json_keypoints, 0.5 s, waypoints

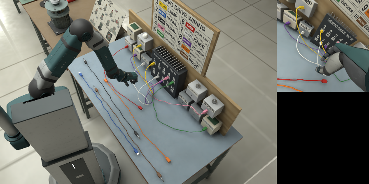R 160 -478 944, 9 -2 -100, 5 -100 3, 14, tips 15 26 125, 15 68 126, 6 43 74. Base. Camera -750 -156 2158, 55 -23 -80, -38 -93 0
{"arm": {"points": [149.6, -474.8, 1064.0, 159.5, -460.5, 944.0, 161.3, -494.6, 944.9], "thumb": [15.0, 26.2, 124.6], "index": [15.3, 67.7, 125.5], "middle": [5.8, 42.9, 74.0]}, "base": [0.0, 0.0, 0.000]}

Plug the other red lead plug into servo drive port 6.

{"arm": {"points": [139.9, -444.4, 1018.1, 87.6, -466.6, 911.1, 107.6, -494.2, 912.5], "thumb": [14.7, 25.7, 124.7], "index": [15.2, 68.2, 125.6], "middle": [6.6, 43.1, 73.5]}, "base": [0.9, 0.0, 0.000]}
